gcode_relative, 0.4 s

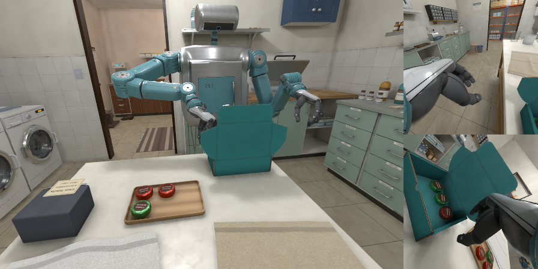R 477 -110 111, 30 -5 -95, 82 52 23, 41, tips 15 8 124, 15 86 126, 6 43 74. L 479 279 174, 44 -43 -79, -77 -64 -8, 32, tips 15 -23 125, 21 -70 125, 4 -70 125. Base. Camera 1116 -210 384, -93 11 -35, 13 99 -2

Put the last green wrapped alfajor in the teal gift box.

T1 G91 G1 X11.1 Y-61.7 Z5.2 A7.5 B0.8 C-15.0 S41.3
T2 G91 G1 X0.0 Y0.0 Z0.0 A0.0 B0.0 C0.0 S31.5
